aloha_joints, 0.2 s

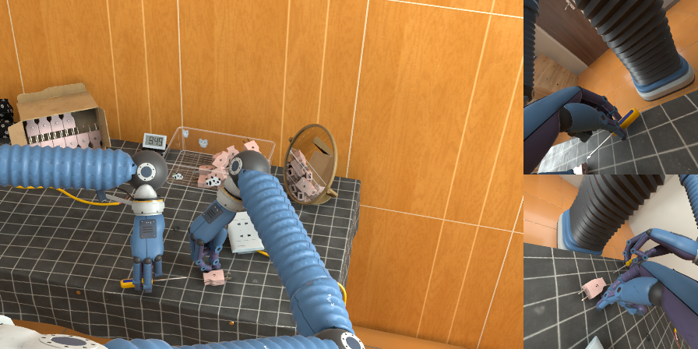R joints 60 41 -51 88 97 -102 -93, 710 -265 626, 1 -1 -100, -70 71 -2, 0, tips 16 34 144, 15 53 143, 6 34 79, -9 31 70. L joints 83 13 -89 85 111 -85 -90, 617 -142 641, -1 1 -100, 94 33 0, 11, tips 15 -28 145, 25 -55 143, 7 -52 143, -9 -36 58. Torso joints 218. Camera -521 -616 1936, 76 15 -64, 22 -97 3
[1.453, 0.218, -1.559, 1.489, 1.942, -1.487, -1.574, 0.09, 0.015, -0.028, 0.145, 0.025, -0.055, 0.143, 0.007, -0.052, 0.143, -0.009, -0.036, 0.058, 1.039, 0.719, -0.899, 1.541, 1.685, -1.773, -1.629, 0.00, 0.016, 0.034, 0.144, 0.015, 0.053, 0.143, 0.006, 0.034, 0.079, -0.009, 0.031, 0.070, 0.218]

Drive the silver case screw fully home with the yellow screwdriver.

[1.454, 0.218, -1.559, 1.489, 1.942, -1.487, -1.574, 0.00, 0.019, -0.054, 0.142, 0.021, -0.039, 0.136, 0.006, -0.042, 0.137, -0.009, -0.035, 0.058, 1.039, 0.719, -0.899, 1.541, 1.684, -1.773, -1.629, 0.00, 0.015, 0.038, 0.143, 0.015, 0.049, 0.142, 0.006, 0.034, 0.080, -0.009, 0.032, 0.071, 0.218]
